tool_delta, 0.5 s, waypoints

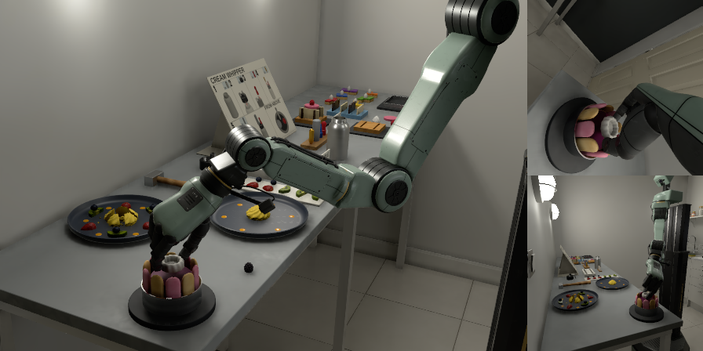R -160 569 1012, -30 91 30, -70 0 -72, 26, tips 20 24 148, 20 84 150, 8 53 78, -13 51 69. Base. Camera 672, 1 36 93, 100 -3 0

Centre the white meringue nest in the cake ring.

R507500512500500500485t500506499i501493499m500500500r500500500 B500500500
